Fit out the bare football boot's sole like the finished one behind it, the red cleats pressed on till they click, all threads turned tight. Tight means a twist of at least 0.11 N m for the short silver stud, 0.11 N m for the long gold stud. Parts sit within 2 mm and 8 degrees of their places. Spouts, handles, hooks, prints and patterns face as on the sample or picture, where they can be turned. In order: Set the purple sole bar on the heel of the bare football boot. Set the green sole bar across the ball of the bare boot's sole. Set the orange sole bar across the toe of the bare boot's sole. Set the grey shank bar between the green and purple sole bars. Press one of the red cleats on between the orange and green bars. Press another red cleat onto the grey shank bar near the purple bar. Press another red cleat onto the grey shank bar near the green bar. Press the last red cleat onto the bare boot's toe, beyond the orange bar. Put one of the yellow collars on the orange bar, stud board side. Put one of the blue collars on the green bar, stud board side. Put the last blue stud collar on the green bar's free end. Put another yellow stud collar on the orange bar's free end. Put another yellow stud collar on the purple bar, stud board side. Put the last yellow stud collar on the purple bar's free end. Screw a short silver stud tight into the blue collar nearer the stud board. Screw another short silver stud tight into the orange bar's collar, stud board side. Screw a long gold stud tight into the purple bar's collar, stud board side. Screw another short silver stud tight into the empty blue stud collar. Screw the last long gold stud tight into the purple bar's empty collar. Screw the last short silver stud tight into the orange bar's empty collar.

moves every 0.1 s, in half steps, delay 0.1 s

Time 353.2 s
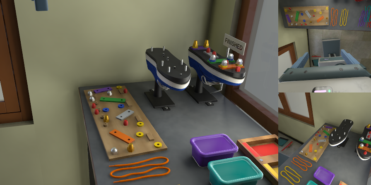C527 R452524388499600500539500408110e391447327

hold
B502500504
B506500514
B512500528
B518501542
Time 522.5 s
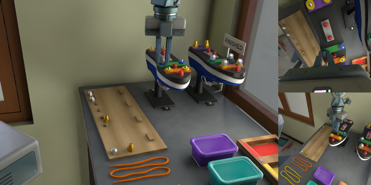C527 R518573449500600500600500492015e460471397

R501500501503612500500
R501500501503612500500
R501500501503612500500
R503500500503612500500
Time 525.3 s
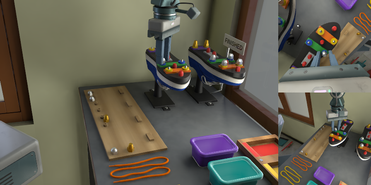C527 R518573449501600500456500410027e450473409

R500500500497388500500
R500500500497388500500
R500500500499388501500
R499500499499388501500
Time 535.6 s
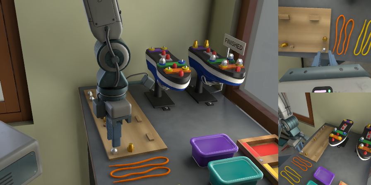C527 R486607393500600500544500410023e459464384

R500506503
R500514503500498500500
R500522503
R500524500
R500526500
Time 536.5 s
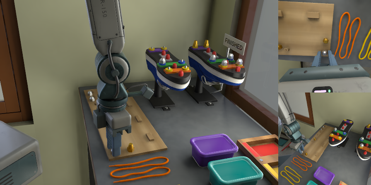C527 R486615394500600500545500411023e466470386

hold
hold
R500498500500500500477
hold
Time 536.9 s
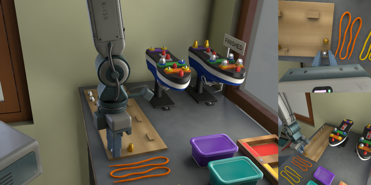C527 R486615394500600500545500411023e467471386

hold
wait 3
R500492500
R500480500
R501462504500492500500
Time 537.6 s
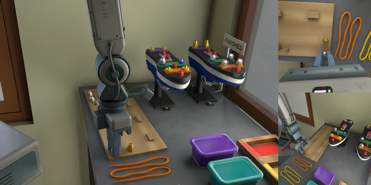C527 R486615394500600500545500411015e466470386

R507448510500482500500
R517440519500474500500
R527438530500468500500
R533438537500464500500
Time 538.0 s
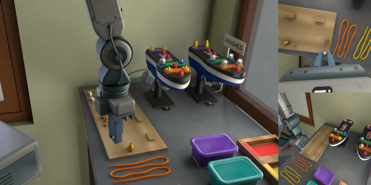C527 R488604396500600500555500417015e458463383

R535442542499462501500
R536444543500464500500
R539446543499464499500
R540448545499464499500
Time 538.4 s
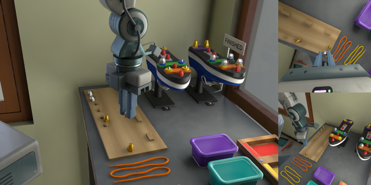C527 R495592405500600500576500435015e452459381

R540450548500464500500
R540450548500464500500
R540452548500464500500
R541454549500464500500
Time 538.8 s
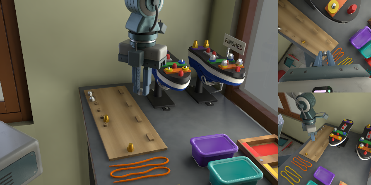C527 R504581415500600500591500458015e451459381

R543456550500464500500
R544456549500464500500
R544458549500464500500
R540464545500468500500
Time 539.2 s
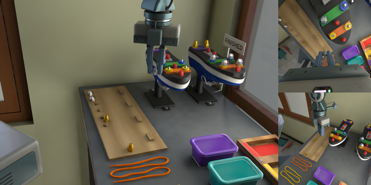C527 R513571426500600500599500484015e454461382

R536470543501472499500
R529480536501478499500
R523490528500482500500
R513502515500488500500
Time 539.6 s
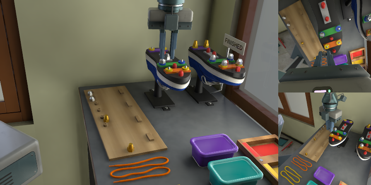C527 R520564435500600500600500505015e459465385

R505508506
hold
hold
hold
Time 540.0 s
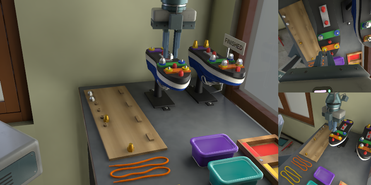C527 R522565437500600500599500510015e461466386

R500500500
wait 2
R500502500
R499508499
R499512499
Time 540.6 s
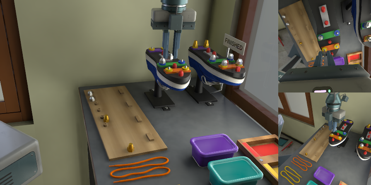C527 R522565437500600500599500510015e461466386

R501512499
R501510499
R500510500
R500510500
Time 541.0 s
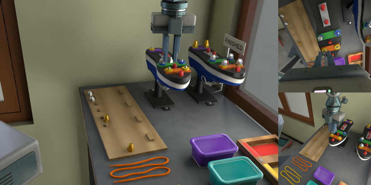C527 R522568437500600500599500510015e462467387

R500512500
R500512500
R500512500
R500512500
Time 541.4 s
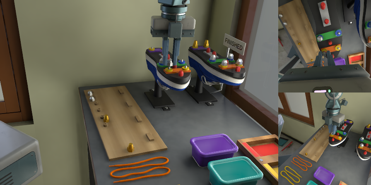C527 R522570437500600500599500510015e463468387

R499512499
R499510499
hold
hold
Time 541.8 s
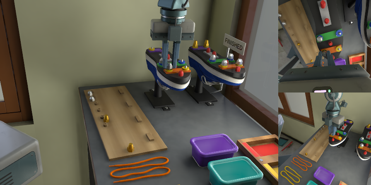C527 R522572437500600501599500510015e463468388

R500504500500532500500
R500504500500568500500
R500504500500594500500
R499504501501606501500
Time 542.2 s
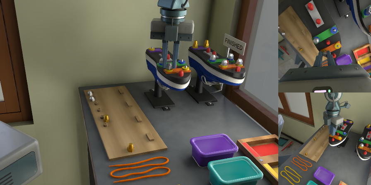C527 R522572437500600500598500478015e462468389

R499504501501612501500
R499504501501614501500
R499504501501614501500
R499504501501614501500
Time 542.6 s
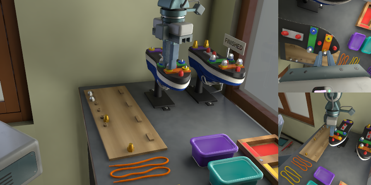C527 R522572437500600500550500414015e458469395

R499504501501614501500
R499504501501612501500
R499504501503612500500
R499504501503614500500
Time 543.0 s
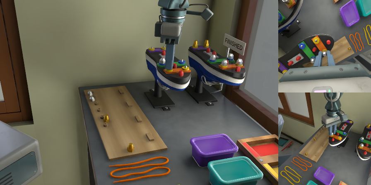C527 R522572437500600500470500405015e455470400

R499504501501614501500
R499504501501614501500
R499504501501614501500
R499504501501612501500
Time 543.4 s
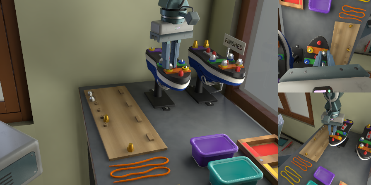C527 R522572437500600500409500458015e451471406

R499504501503610500500
R499504501503600500500
R499504501501562501500
hold
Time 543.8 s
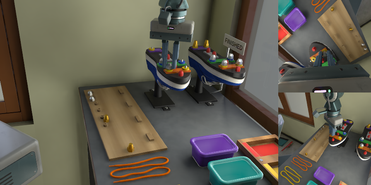C527 R522572437500600501405500531015e447473412

hold
hold
R500500500500500500500 B500500500
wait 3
R500502500500474500512
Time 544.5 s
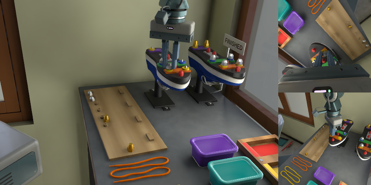C527 R522572437500600501406500534015e447474412

R499502501500444500500
R499500501500416500500
R499498499499398499500
R501498499499390499500
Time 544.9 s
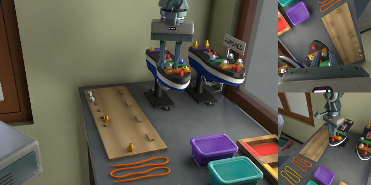C527 R522573437500600501400500498027e449473410

R500498500500388500500
R500498500500388500500
R500500500499388499500
R500500500499390499500
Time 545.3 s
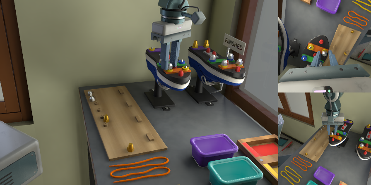C527 R522572437500600501434500425027e453470403

R500500500500390500500
R501500499500388500500
R501500499499388499500
R500500500499388499500
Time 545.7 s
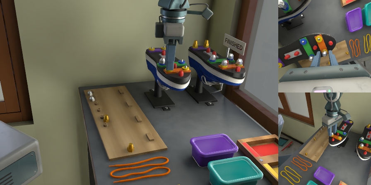C527 R522572437500600501510501401027e456469398

R500500500497388500500
R500500500499388499500
R500500500500388500500
R499498499500388500500
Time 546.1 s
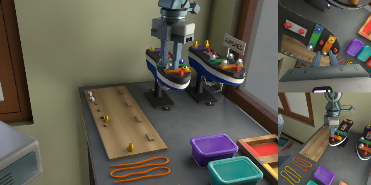C527 R522573437500600500581500441027e460469392

R500500500499388499500
R500502500499388499500
R500500500497388500500
R500500500497388500500
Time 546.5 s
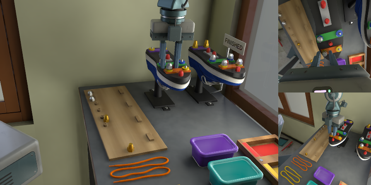C527 R522572437500600500598500521027e464469387

R500500500500388500500
R500500500500390500500
R500500500499390499500
R500502500499388499500
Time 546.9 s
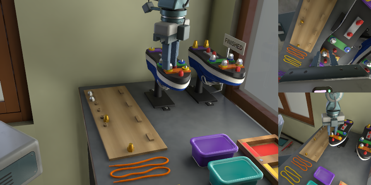C527 R522572437500600500551500586027e468470382

R500502500500396500500
R501500499500436500500
R500498500500478500500
hold
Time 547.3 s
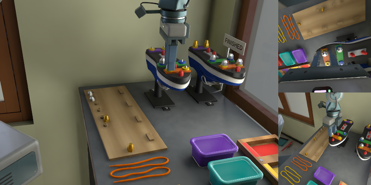C527 R522572437500600501485499599027e472471377

R500500500500500500473
hold
hold
hold
